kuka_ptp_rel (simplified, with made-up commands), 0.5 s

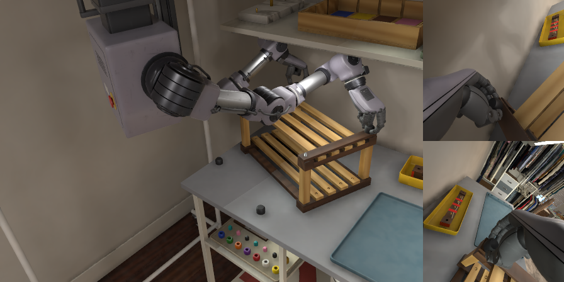R joints 53 -17 43 -48 -99 90, 656 -198 229, 0 0 -100, 12 -99 0, 21, tips 14 29 124, 22 65 125, 5 64 125, -12 41 57, -28 39 52. L joints 36 -7 85 -1 -84 -10, 652 199 229, 1 1 -100, -98 20 -1, 22, tips 15 -28 124, 22 -65 125, 5 -65 125, -12 -41 56, -27 -39 52. Torso joints 689. Base. Camera -189 -1011 924, 29 79 -54, 91 -41 -11

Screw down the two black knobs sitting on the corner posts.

R: PTP_REL {A1 5.49, A2 0.55, A3 -10.04, A4 3.43, A5 -2.63, A6 11.77}
R: GRIP(23.5)
R: SET_thumb({thumb_x -3.4, thumb_y -19.1, thumb_z 5.1})
R: SET_index({index_x 1.0, index_y 11.5, index_z 2.9})
R: SET_middle({middle_x 0.0, middle_y 8.8, middle_z 3.0})
R: SET_ring({ring_x -0.1, ring_y -0.2, ring_z 1.5})
R: SET_little({little_x -0.2, little_y -0.3, little_z 1.4})
L: PTP_REL {A1 1.12, A2 2.46, A3 -0.78, A4 7.89, A5 -1.94, A6 -7.88}
L: GRIP(24.5)
L: SET_thumb({thumb_x -0.1, thumb_y 19.3, thumb_z 6.0})
L: SET_index({index_x 1.0, index_y -11.7, index_z 3.0})
L: SET_middle({middle_x 0.0, middle_y -9.8, middle_z 3.2})
L: SET_little({little_x -0.2, little_y 0.5, little_z 1.1})
